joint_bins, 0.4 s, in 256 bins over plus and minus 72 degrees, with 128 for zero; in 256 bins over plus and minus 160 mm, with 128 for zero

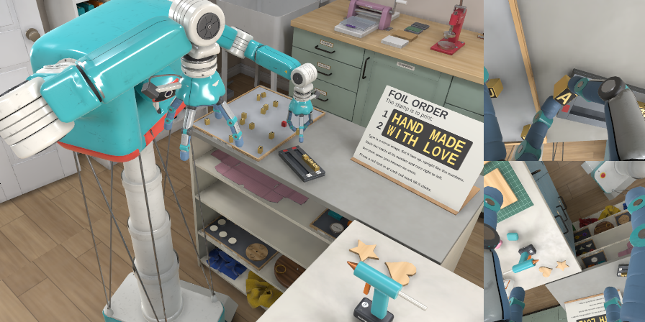R joints 98 78 -62 108 -63 107 147, 380 -300 524, 0 0 -100, 0 100 0, 126, tips 0 -73 123, 72 0 123, 0 72 123, -72 0 123. L joints 15 56 -25 93 -122 85 42, 393 448 83, 0 -1 -100, 93 35 0, 15, tips 0 14 123, 89 0 114, 0 -14 123, -88 0 115. Torso joints 649. Base. Camera 699 -923 990, -29 74 -61, 93 36 1

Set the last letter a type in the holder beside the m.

128 128 128 128 128 128 128 255 128 128 128 128 128 128 128 128 128 128 128 128 138 109 126 121 115 137 170 0 128 128 128 128 128 128 128 128 128 128 128 128 127 128 128 128
